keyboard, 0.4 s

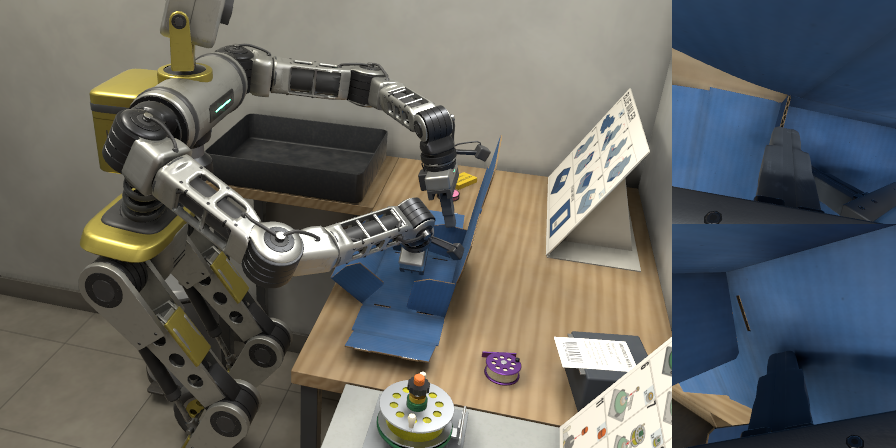R 191 758 1256, 17 78 60, -21 62 -75, 0. L 252 679 1286, 25 97 -7, -27 0 -96, 0. Base. Camera 775, 1 47 88, 100 -3 0

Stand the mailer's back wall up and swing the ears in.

R> a26 r71 s45 k5 q5 l1 z21
